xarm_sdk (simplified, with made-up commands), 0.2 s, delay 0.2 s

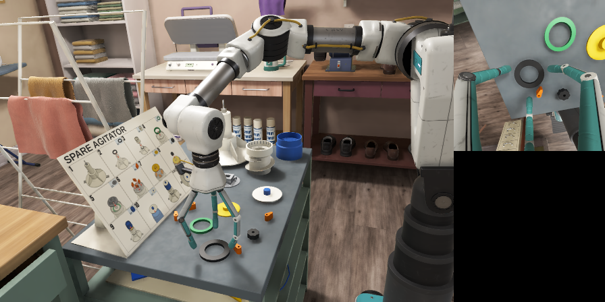R 505 197 44, 0 0 -100, -71 -71 -1, 88, tips 0 -51 200, 44 25 199, -44 26 199. Base. Camera 214 843 586, 32 -86 -41, -95 -32 -7
arm.set_servo_cartesian([505.3, 197.0, 43.5, -179.7, 0.1, -45.1])
arm.set_gripper_position(430)
arm.move_thumb(0.0, -50.6, 199.9)
arm.move_index(43.7, 25.1, 199.3)
arm.move_middle(-44.0, 25.5, 199.3)
base.move(0.0, 0.0, 0.0)

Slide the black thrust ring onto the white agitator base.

arm.set_servo_cartesian([505.1, 197.9, 34.6, -179.7, 0.1, -45.1])
arm.set_gripper_position(431)
arm.move_index(43.7, 25.6, 199.4)
arm.move_middle(-44.2, 25.8, 199.2)
base.move(0.1, -0.1, 0.0)
